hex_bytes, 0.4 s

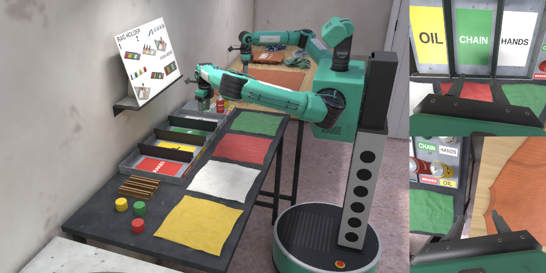R 220 717 2139, 0 100 0, 2 0 100, 64. L -26 761 1712, -5 100 4, 49 -1 87, 58. Base. Camera 922, -1 47 88, 100 3 0

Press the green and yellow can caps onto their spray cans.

8017FC7FE8008008006B37B260F80381D755752791800800800
